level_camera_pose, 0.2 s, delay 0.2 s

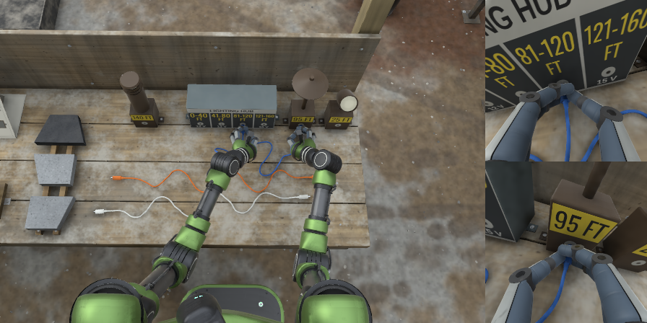R 227 1436 676, 2 52 85, 93 -32 17, 0, tips 0 -9 143, 12 -3 142, -12 13 146. L 18 1436 676, -1 48 88, 93 33 -17, 0, tips 0 9 144, 12 3 142, -12 -13 146. Base. Camera 1485, 1 93 36, 100 -1 0
R557859419502552585593468517000t500500500i500500500m500500500 L504859419499548588593533483000t500500500i500500500m500500500 B500500500

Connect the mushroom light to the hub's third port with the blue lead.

R557859422502551586593468517000t500526484i500488493m500476489 L504859422499547588593533483000t500473483i500511493m500526488
